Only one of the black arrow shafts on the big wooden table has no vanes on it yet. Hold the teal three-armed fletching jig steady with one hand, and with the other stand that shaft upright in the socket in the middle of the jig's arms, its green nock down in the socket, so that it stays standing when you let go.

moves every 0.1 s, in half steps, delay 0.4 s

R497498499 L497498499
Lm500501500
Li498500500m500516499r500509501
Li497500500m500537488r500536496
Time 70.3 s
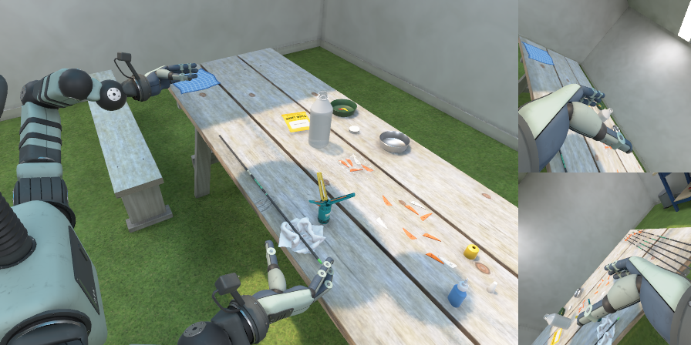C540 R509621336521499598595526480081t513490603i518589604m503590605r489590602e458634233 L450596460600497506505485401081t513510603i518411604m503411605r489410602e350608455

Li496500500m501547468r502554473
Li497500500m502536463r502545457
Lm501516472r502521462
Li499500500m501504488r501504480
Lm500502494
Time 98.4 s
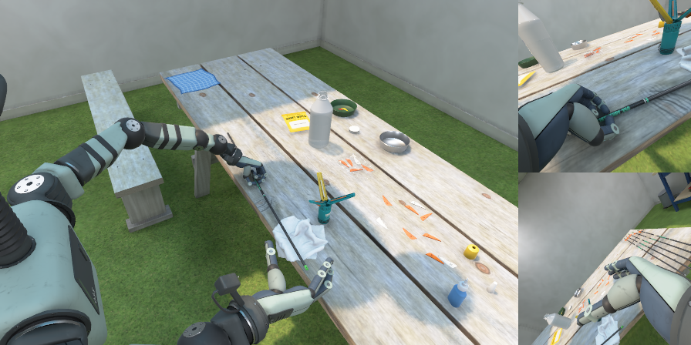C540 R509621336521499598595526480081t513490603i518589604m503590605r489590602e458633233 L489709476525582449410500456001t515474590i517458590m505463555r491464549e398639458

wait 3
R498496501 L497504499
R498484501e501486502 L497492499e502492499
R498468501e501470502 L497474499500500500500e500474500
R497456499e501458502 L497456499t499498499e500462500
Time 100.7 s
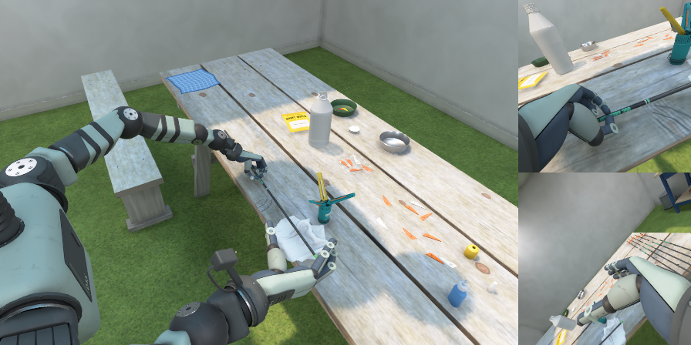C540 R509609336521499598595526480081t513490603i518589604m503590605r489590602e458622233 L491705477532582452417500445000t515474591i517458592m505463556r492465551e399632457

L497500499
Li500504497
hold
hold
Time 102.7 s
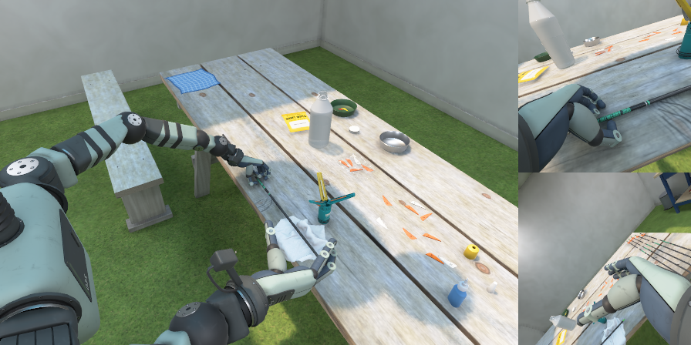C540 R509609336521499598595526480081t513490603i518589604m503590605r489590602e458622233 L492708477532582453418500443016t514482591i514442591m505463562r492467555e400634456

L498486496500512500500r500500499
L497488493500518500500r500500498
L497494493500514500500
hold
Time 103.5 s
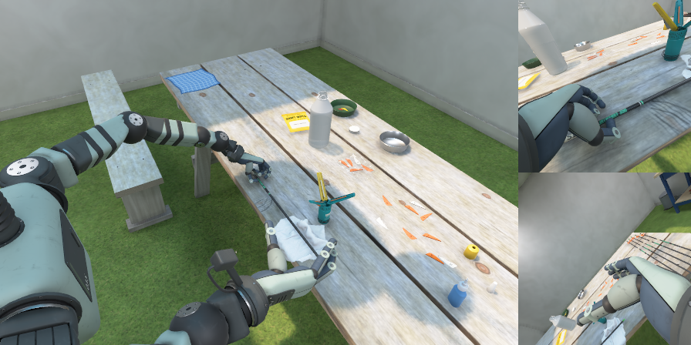C540 R509609336521499598595526480081t513490603i518589604m503590605r489590602e458622233 L491705476527582449412500453014t514479591i514442591m505463562r492466556e401633456

L497516499
L497520499
L497518499
L496512497
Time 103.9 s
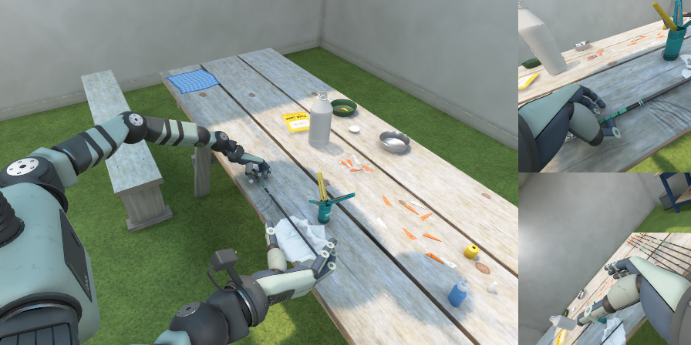C540 R509609336521499598595526480081t513490603i518589604m503590605r489590602e458622233 L491706476527582449412500453014t514479591i514442591m505463562r492466556e402634456

hold
Lr500500503
hold
hold
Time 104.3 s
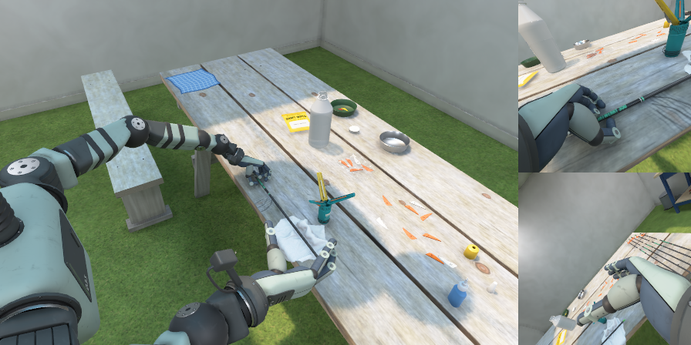C540 R509609336521499598595526480081t513490603i518589604m503590605r489590602e458622233 L491708476527582450412501453014t514479591i514442591m505463562r492466554e403636455

hold
Lr500500504
hold
Lt500497500i500503500r500500502
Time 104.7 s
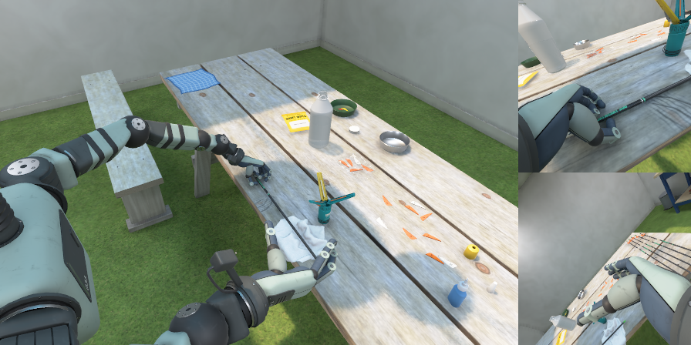C540 R509609336521499598595526480081t513490603i518589604m503590605r489590602e458622233 L491708476527582450412500453014t514479591i514442591m505463562r492467554e403636455

L496510497t500495500i500505500
hold
Lt500501500i501505500
Li501505500
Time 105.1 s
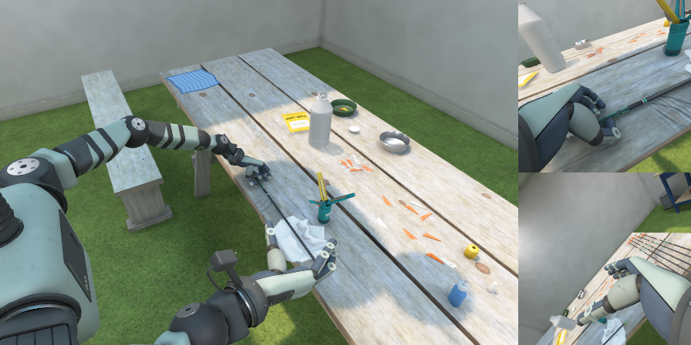C540 R509609336521499598595526480081t513490603i518589604m503590605r489590602e458622233 L491708476527582450412500453013t514479591i514443591m505463562r492467555e403636455

Li501505500
Li500505500
Li500505500
Li500505500
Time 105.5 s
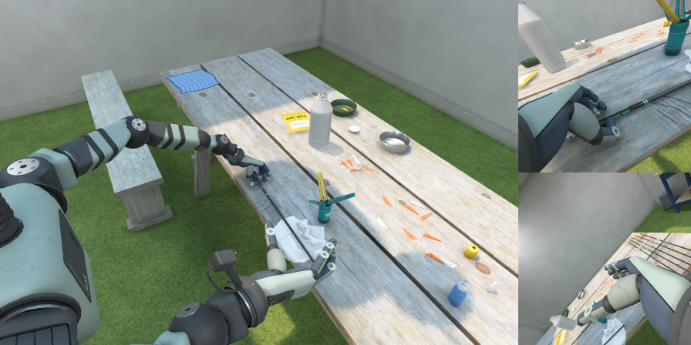C540 R509609336521499598595526480081t513490603i518589604m503590605r489590602e458622233 L491708476527582450412500453010t514478591i515449592m505463562r492466555e403637455

Li501505500
Lt500497499i500501499r500500501
Lt500495499i501501498m500500498r500499498
Lm500500497r500500498
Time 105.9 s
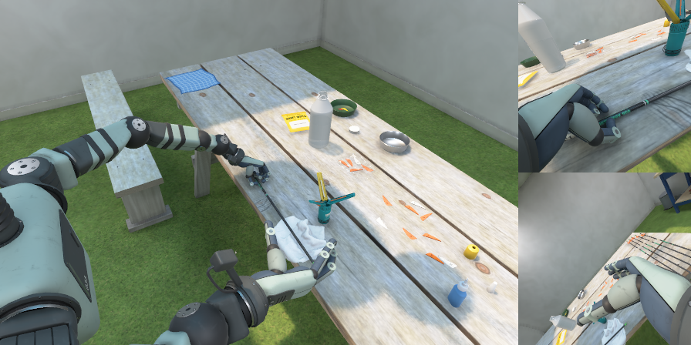C540 R509609336521499598595526480081t513490603i518589604m503590605r489590602e458622233 L491709476527582450412500453007t515479590i516454592m505463562r492466554e403637455

Li500501499r500500498
Lm500500497r500500498
Lm500500497r499500498
Lt500497499i500502500r499500498
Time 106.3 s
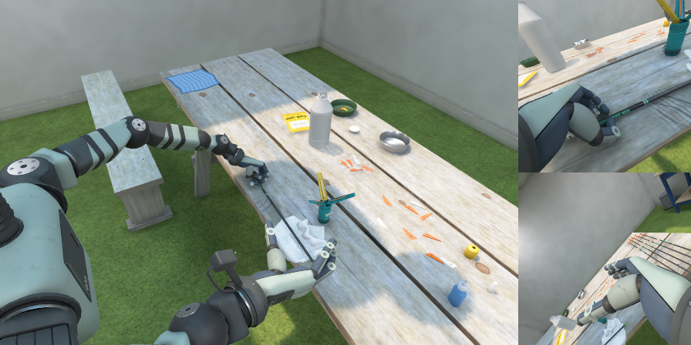C540 R509609336521499598595526480081t513490603i518589604m503590605r489590602e458622233 L491709476527582450412500453004t515476591i517457590m505463560r492465553e403637455

Lt500497499i500502500m500500497r500499498
Lt500497499i500502500
Lt500497499i501503499r500500499
hold
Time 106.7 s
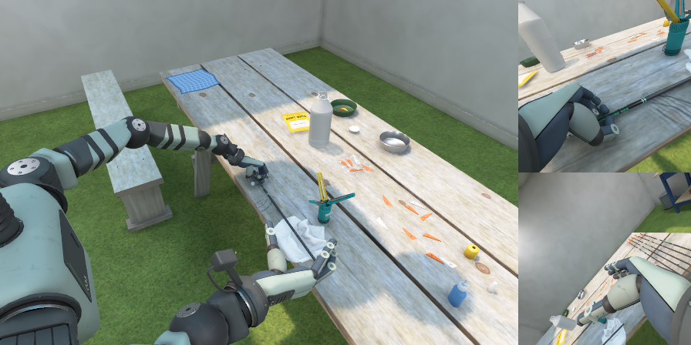C540 R509609336521499598595526480081t513490603i518589604m503590605r489590602e458622233 L491709476527582450412500453002t515474590i516458590m505463557r491465550e403637455

hold
L496506497
hold
hold
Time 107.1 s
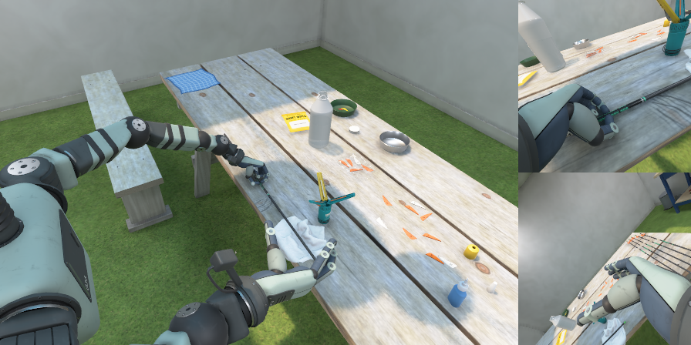C540 R509609336521499598595526480081t513490603i518589604m503590605r489590602e458622233 L491709476527582450412500453000t515473590i517458591m505463555r491464548e403637455

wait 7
L496494497
L496480497
L496462497t500498499
L497450499t500499500i500502499r500500501
L497454499m500500501
L497462499m500500502r500501502
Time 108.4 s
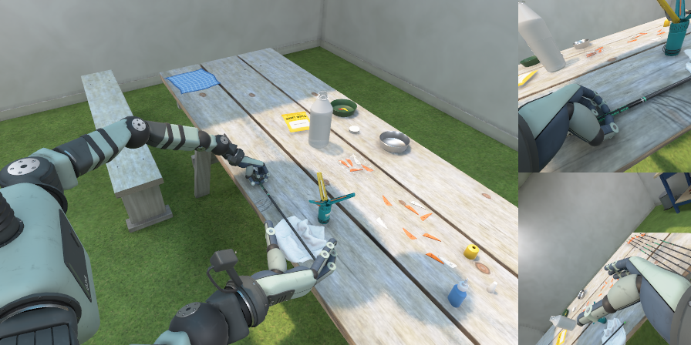C540 R509609336521499598595526480081t513490603i518589604m503590605r489590602e458622233 L491708476527582449412500453000t515473590i517458591m505463555r491464548e402635456

L497478499t500497500i500504498
hold
hold
hold
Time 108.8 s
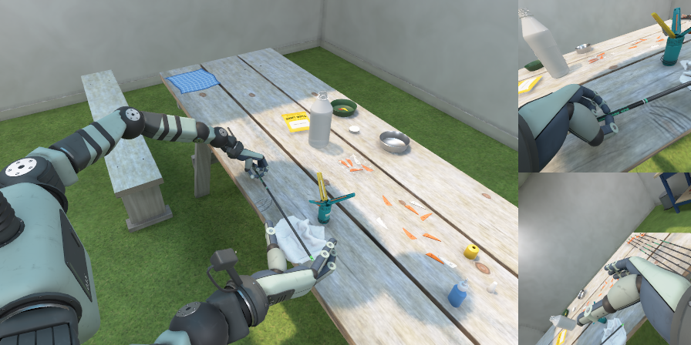C540 R509609336521499598595526480081t513490603i518589604m503590605r489590602e458622233 L491699476527582449412500453000t515473590i517458591m505463555r491464549e400628457

Rt500503501i500497501m500497500r500497500 L498472496505502497500
Rt500507501i500493501m500493500r500493500 L500442496512502497500
Rt500510501i500490501m500490500r500490500 L500414496517500499500
Rt500511500i500490500m500489500r500489500 L499398494521500499500
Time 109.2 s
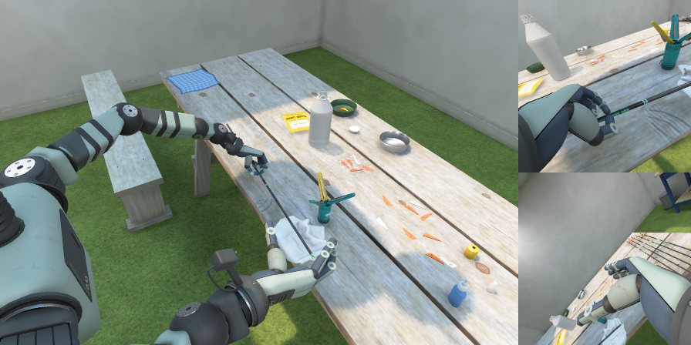C540 R509609336521499598595526480081t513490603i518589604m503590605r489590602e458622233 L491697476527582449412500453000t515473591i517458591m505463557r491465550e399627457

Rt500504500i500498500m500499500r500494500 L499388494523502498500e472432498
Rt500513501i500494501m500496500r500495500 L497388495525502497500
Rt500502500i500499500m500498500r500499500 L497388495525502497500
Rt500502500i500497500m500495500r500497500 L496388495525504497500
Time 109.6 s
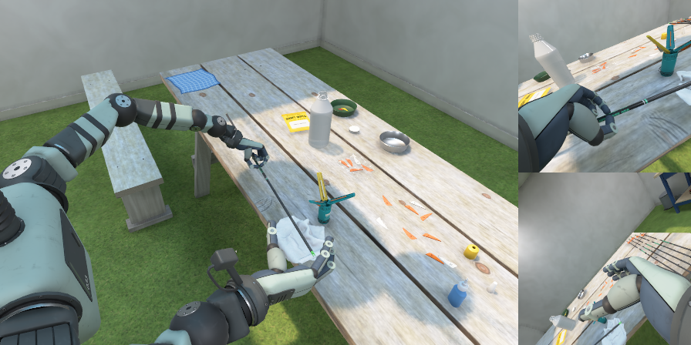C540 R509609336521499598595526480070t513498605i518580606m503581605r490581602e458622233 L491684476528586458412506454000t515473591i517458592m505463557r491465550e394614458

Ri500499499m500496500 L495386498525504497500
R498502501t500511500i500495500m500496500 L490388502527504496500
R502516514497500499500t502528495i500486499m500492499 L489388505528506498500
R506532531492502497500t500501500i500499500m500499500 L485390511528506498500
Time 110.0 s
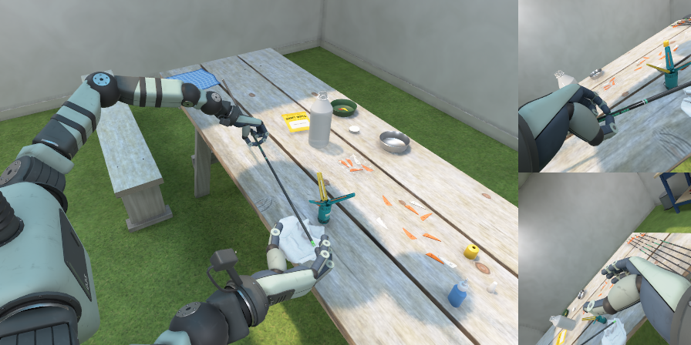C540 R509609336521499598595526480057t513506605i518575606m503577605r490576602e458622233 L491659475529592474411516457000t515473591i517458592m505463557r491465550e388600456

R513548547489504496500t500489500i500504500m500502500e534456530 L483390515531508496500
R516560561488504497500e546446545 L479396517532508498500
R517568567486502498500 L480396518535510499500
R518568567485502496500 L476402520535512499500
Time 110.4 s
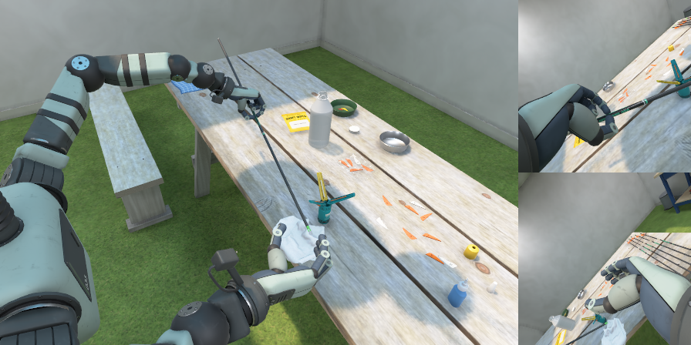C540 R509611338521501598595525479034t514521604i518566605m503570605r490574602e460618234 L490635477531595492410526465000t515473591i517458591m505463557r491465550e384587451

R518570567485504496500 L476408516535512499500
R517570567485504496500 L477416513536514501500
R517570567485504496500 L478424510536514501500e492480484
R517568567485504496500 L482432504536514501500
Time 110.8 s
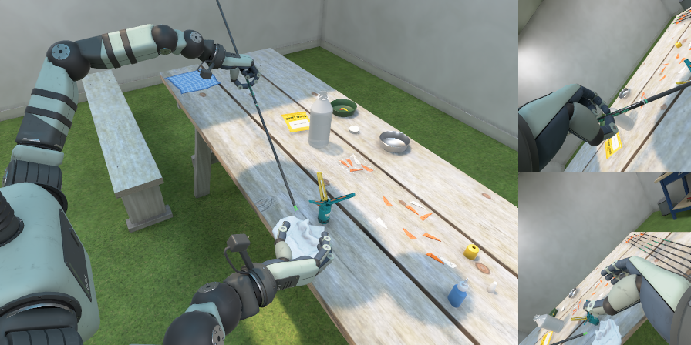C540 R513625351524510597595520475055t513505605i518573606m503574605r490574602e471607246 L486612482532594514408535480000t515473591i517458591m505463557r491465550e381578445

R517568567485504496500 L488440497535516503500
R518568567485504496500e538518604 L491446486535518503500
R518570567485504496500e531528603 L497456475535518503500
R517570565485504496500 L503468463533518504500
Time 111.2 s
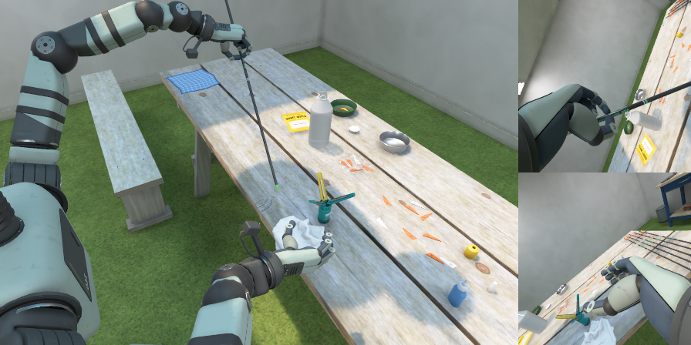C540 R518642366527521594594514470056t513505605i518573606m503574605r490574602e483601268 L482594485535587535407537500000t515473591i517458591m505463557r491465550e378573441

R518568567485504496500 L512478450532518507500
R517568565488504497500 L517488439530518508500
R518568562488502497500 L526492428530518508500
R518562556490502498500 L528496423528518509500
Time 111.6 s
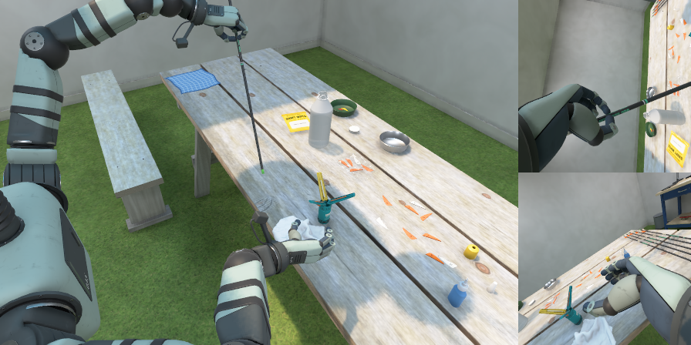C540 R523658381530531590594507466056t513505605i518573606m503574605r490574602e490606291 L481583483538576552408532522000t515473591i517458591m505463557r491465550e376569436

R515556550495502498500 L528500425524516509500
R514548544497502499500 L526500430521514508500
R512536534 L520500444516510506500
R508524523 L514500460511508504500
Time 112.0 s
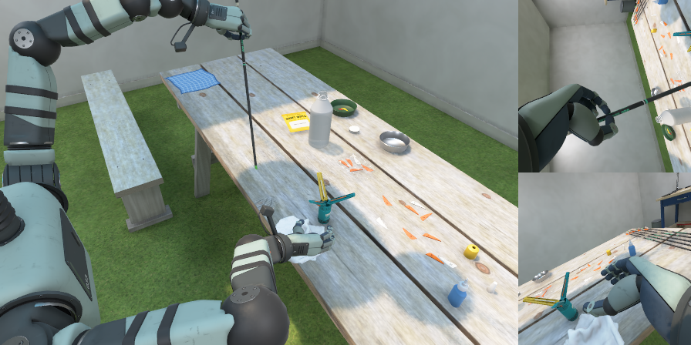C540 R527673396533539586593501464056t513505605i518573606m503574605r490574602e491615310 L486581470542565563410519540000t515473591i517458591m505463557r491465550e377564429

R503510512 L507500477
hold
R499498498 L497498499500500500500
L497498499
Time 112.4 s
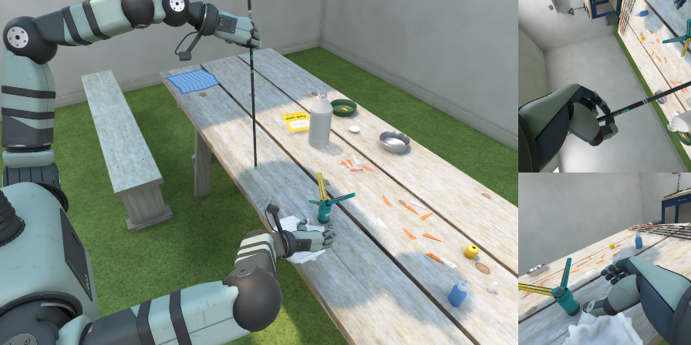C540 R530683405534540585593500463056t513505605i518573606m503574605r490574602e489622320 L492581457545558568414508550000t515473591i517458591m505463557r491465550e380561423

hold
hold
hold
hold
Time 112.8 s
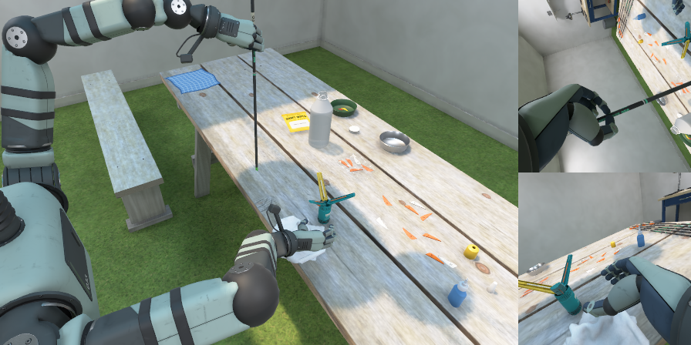C540 R531684406534540585593500463056t513505605i518573606m503574605r490574602e489622320 L492581455546557568415507552000t515473591i517458591m505463557r491465550e380561423

hold
R498496496 L498498496
R497496495
hold
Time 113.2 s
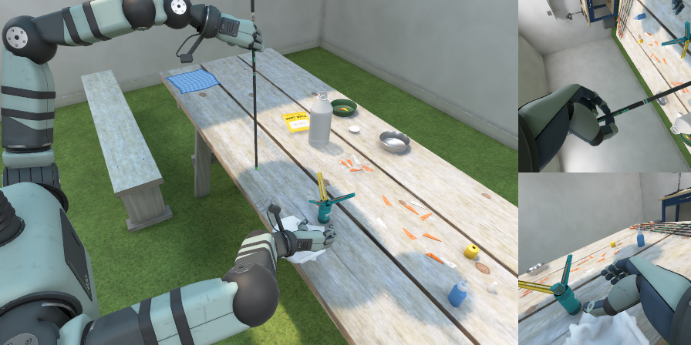C540 R531684406534540585593500463056t513505605i518573606m503574605r490574602e489622320 L492581455546558568415507552000t515473591i517458591m505463557r491465550e380561423

hold
hold
R504506518
R509516538
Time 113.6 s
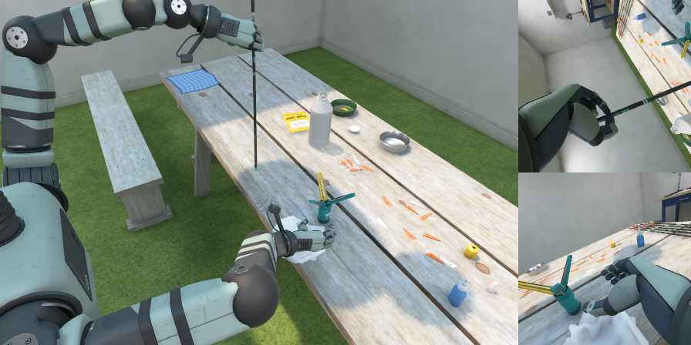C540 R531684405534540585593500463056t513505605i518573606m503574605r490574602e489622320 L492581455546558568415507552000t515473591i517458591m505463557r491465550e380561423

R512522554 L497500499
R517526563
R518526562
R517526558
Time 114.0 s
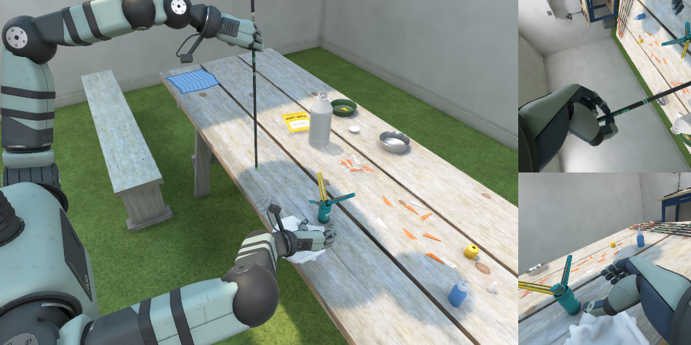C540 R532685408534540585593500463056t513505605i518573606m503574605r490574602e487624324 L492581455546557568415507552000t515473591i517458591m505463557r491465550e380561423

R516522548
R514518538
R511514528
R508508521
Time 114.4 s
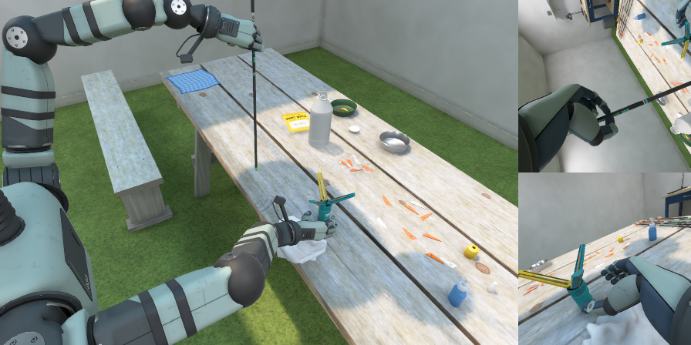C540 R536691422534540585593500463056t513505605i518573606m503574605r490574602e480634337 L492581455546558568415507552000t515473591i517458591m505463557r491465550e380561423

R504502509
hold
hold
hold
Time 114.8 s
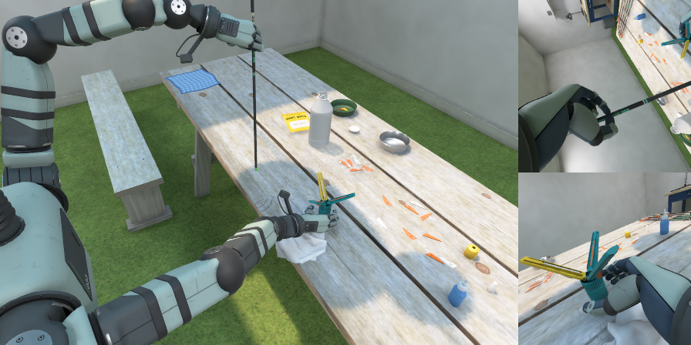C540 R539695431534540585593500463056t513505605i518573606m503574605r490574602e471643345 L492581455546558568415507552000t515473591i517458591m505463557r491465550e380561423

hold
R498498496
hold
hold
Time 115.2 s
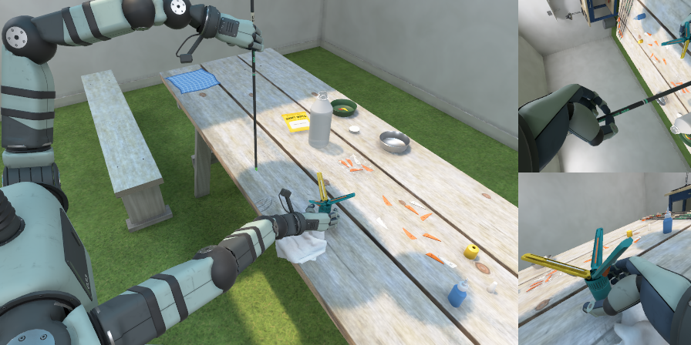C540 R539695432534540585593500463056t513505605i518573606m503574605r490574602e470644346 L492581455546558568415507552000t515473591i517458591m505463557r491465550e380561423

hold
hold
hold
R497496495
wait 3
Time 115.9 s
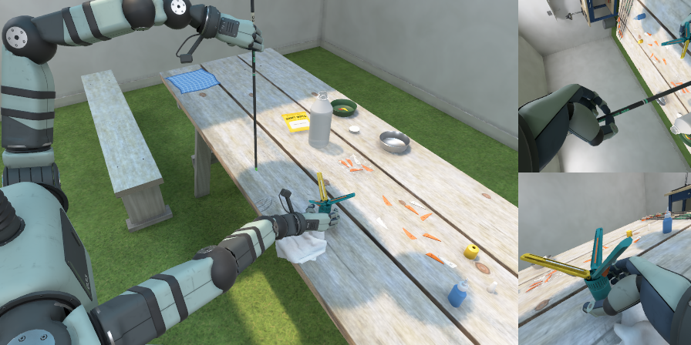C540 R539695432534540585593499463056t513505605i518573606m503574605r490574602e470644346 L492581455546558568415507552000t515473591i517458591m505463557r491465550e380561423

R497496495t500503500i500498500m500497500r500497500
R497494493t500505500i500496500m500495500r500495500
Rm500495500r500495500
Rt500504500i500496500m500495500r500495500
R496498497t500504500i500496500m500495500r500495500
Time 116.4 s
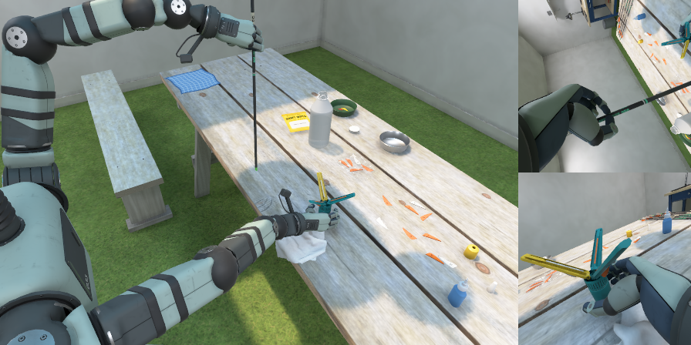C540 R539695432534540585593499463055t513505605i518573606m503573605r490573602e471644345 L492581455546558568415507552000t515473591i517458591m505463557r491465550e380561423

Rt500504500i500496500m500495500r500495500
Rt500504500i500495500m500495500r500495500
Rt500504500i500495500m500495500r500495500
Rt499504500i500494500m500495500r500495500
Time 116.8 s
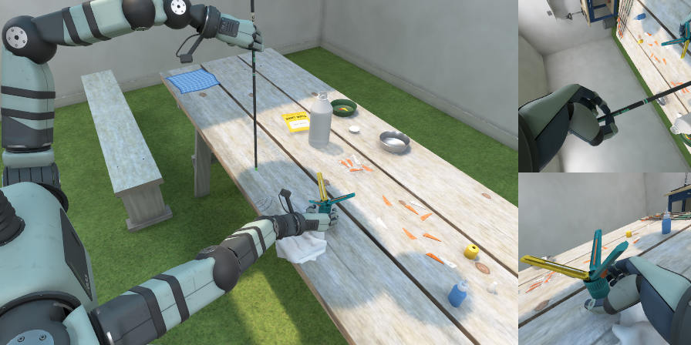C540 R539695431534540585593500463044t513510605i518568606m503567605r490567602e471643345 L492581455546558568415507552000t515473591i517458591m505463557r491465550e380561423

Rt499504500i500494500m500495500r500495500
Rt499500500i500494500m500499500r500495500
R496498497t500501500i500498500r500495500
R485498501t500506499i500497499m500499499r500496500
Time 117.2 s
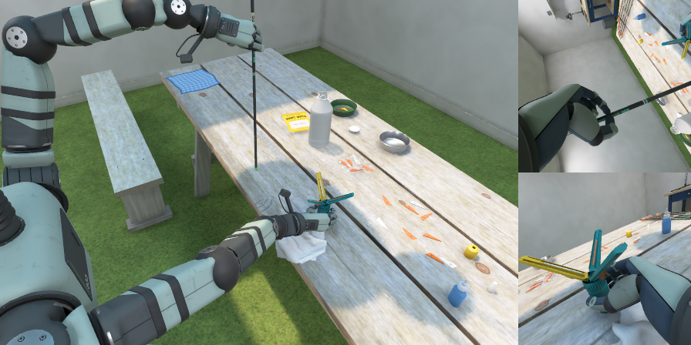C540 R539695431534540585593499463034t513515605i518562606m503561605r490561602e471643345 L492581455546558568415507552000t515473591i517458591m505463557r491465550e380561423

R470498503t501512498i500496499m500497499
R464498504t501514497i500494498m500496499
R463498502
R470498501i500493498m500496499r500497499
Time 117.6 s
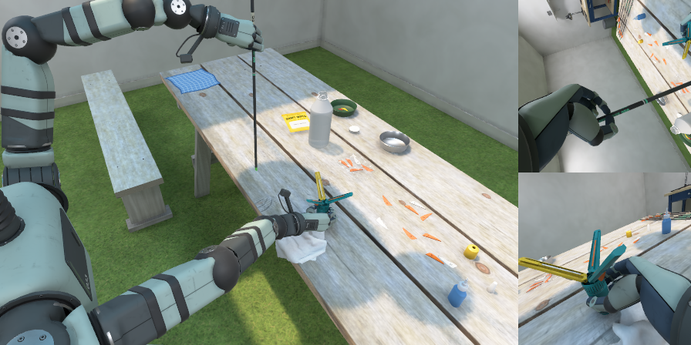C540 R538695432534540585593500463033t513514605i518559606m503560605r490556602e472643345 L492581455546558568415507552000t515473591i517458591m505463557r491465550e380561423

R479498501
R487500500t500512498
R495502498
hold
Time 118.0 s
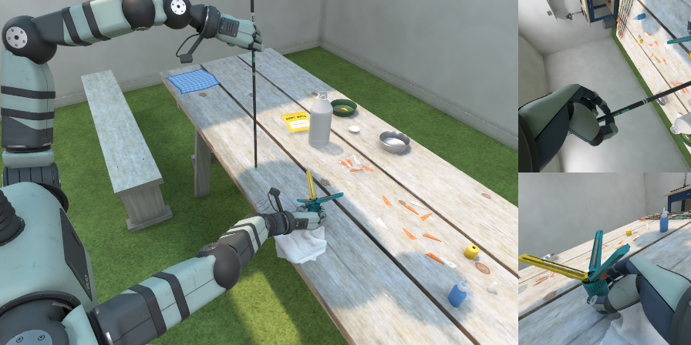C540 R530695433534540585593499463030t513516604i518559605m503560605r489556603e472640345 L492581455546558568415507552000t515473591i517458591m505463557r491465550e380561423

hold
R498502496
Re493506503 L500492496e505498506
Re489504505 L500482496e505488506
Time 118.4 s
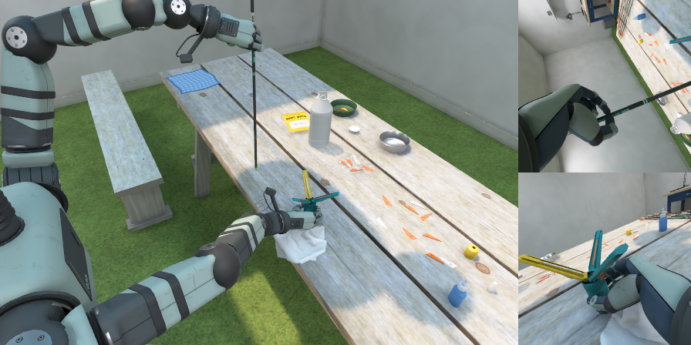C540 R529695433534540585593499463030t513516604i518559605m503559605r489555602e472640345 L492581455546558568415507552000t515473591i517458591m505463557r491465550e380561423

Re486502507 L499476498e505480502
Re486502507 L498476496e504478500
R498500496t498513498i499493499 L498482496e505484502
hold
hold
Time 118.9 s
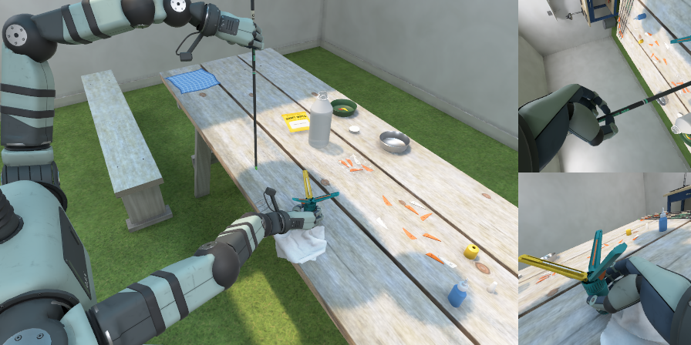C540 R529695433534540585593499463030t514516604i518559605m503559605r489555602e471640346 L492579455546558568415507552000t515473591i517458591m505463557r491465550e381559424

hold
hold
L515490486500504500500
L535482477501510502500
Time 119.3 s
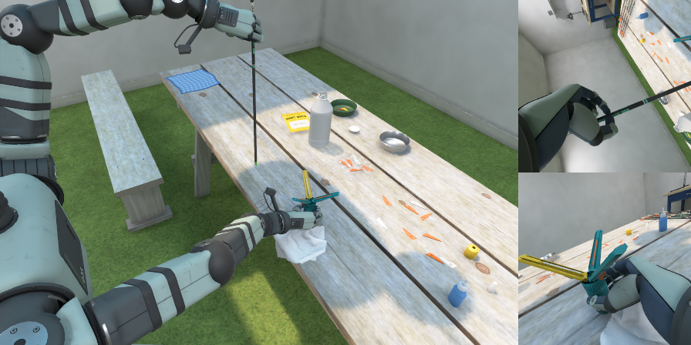C540 R529695433534540585593499463030t513516605i518559605m503559605r489555602e470640346 L492576455546558568415507552000t515473591i517458591m505463557r491465550e380556424

L552478469501512502500
L562478464501514502500
L565482460500516500500
L564490463500514500500
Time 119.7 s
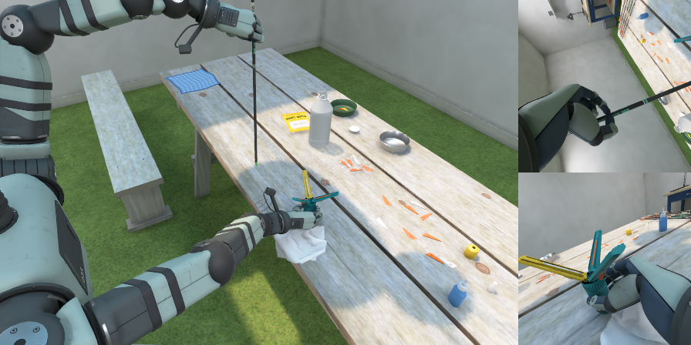C540 R529695433534540585593499463030t513516605i518559606m503559605r489555602e470640346 L494574454547558567416507554000t515473591i517458591m505463557r491465550e384557423

L561502465500512500500
L559512465502510499500
L555520467502508499500
L550524470500506500500
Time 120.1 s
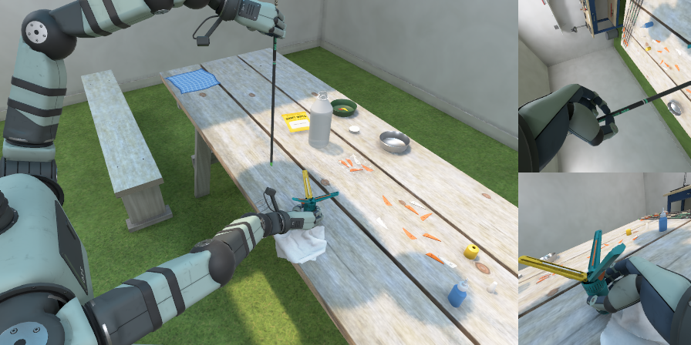C540 R529695433534540585593499463030t513516605i518558605m503559605r489555602e470640346 L509571447553558561422506562000t515473591i517458591m505463557r491465550e398560419

L543524473500504500500
L535524477500504500500
L526520481
L520516486
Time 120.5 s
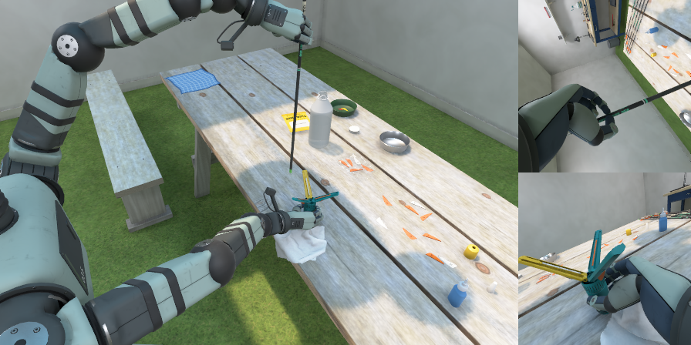C540 R529695433534540585593499463030t513516605i518558605m503559605r489555602e470640346 L522574440557558558427505568000t515473591i517458591m505463557r491465550e411565416

L509508491
hold
hold
hold
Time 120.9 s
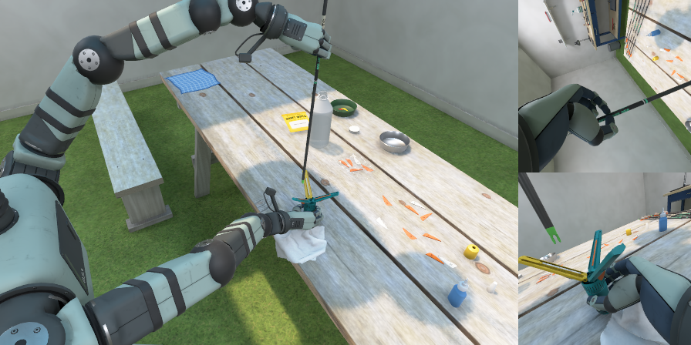C540 R529695433534540585593499463030t513516605i518558605m503559605r489555602e470639346 L530579435558559556428505569000t515473591i517458591m505463557r491465550e417570413

hold
L505510496
L511522495
Rt497513497 L513528494
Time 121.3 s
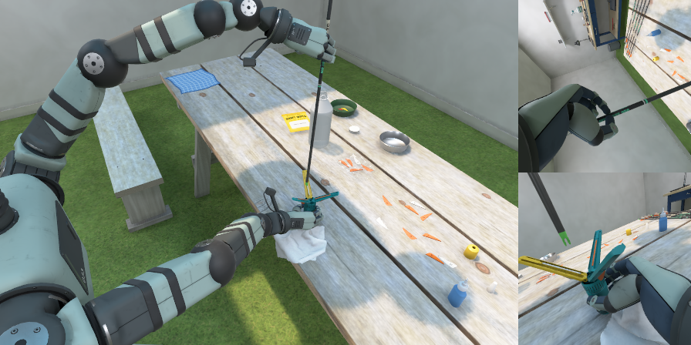C540 R529695433534540585593499463030t513516605i518558605m503559605r489555602e470639346 L530580435558559556428505569000t515473591i517458591m505463557r491465550e417570413

L510528493
L506526493
L500526496
L497524499
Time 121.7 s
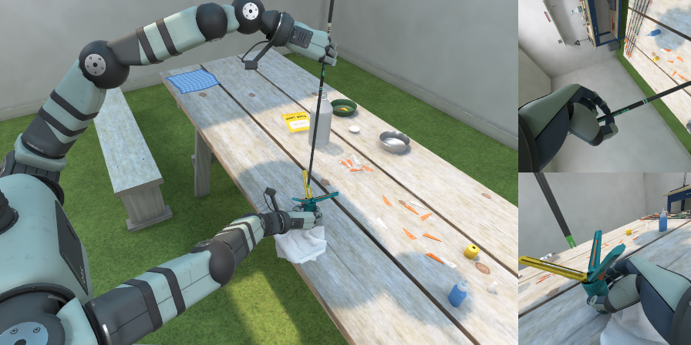C540 R529695433534540585593499463030t513516605i518558605m503559605r489555602e470639346 L532583434558558556428505569000t515473591i517458591m505463557r491465550e419571413

L497520499
hold
L499502498
hold
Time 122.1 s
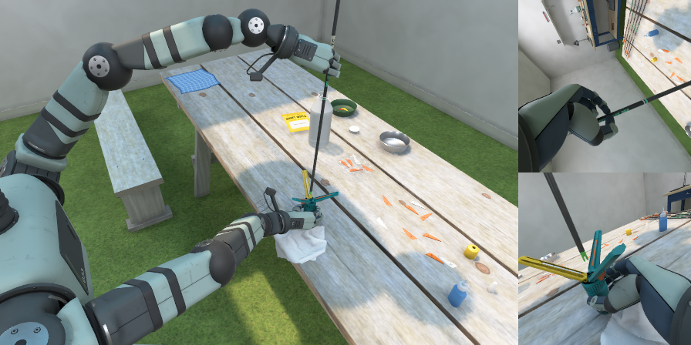C540 R529695433534540585593499463030t513516605i518558605m503559605r489555602e470639346 L534589434558558556428505569000t515473591i517458591m505463557r491465550e418572415

hold
hold
Lt501497498
hold
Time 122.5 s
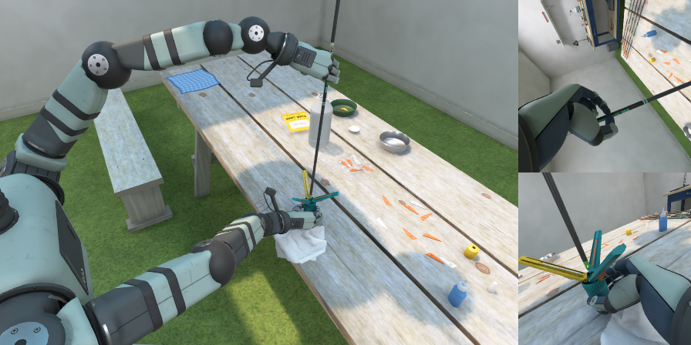C540 R529695433534540585593499463030t513516605i518558605m503559605r489555602e470639346 L534591434558558556428505569000t515473591i517458591m505463557r491465550e418572415

hold
L497508499
L496514500
L496510502
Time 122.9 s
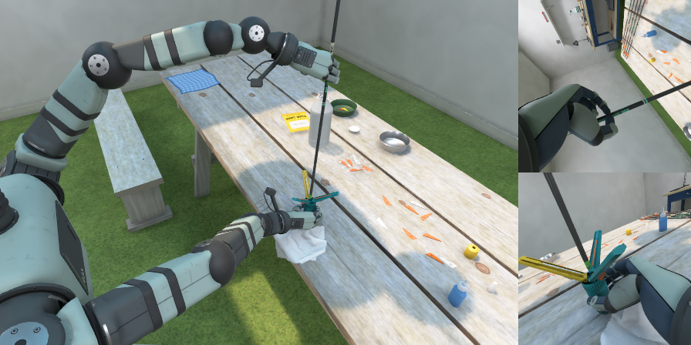C540 R529695433534540585593499463030t513516605i518558605m503559605r489555602e470639346 L534591434558558556428505569000t515473591i517458591m505463557r491465550e418572415

hold
hold
L498500496
hold
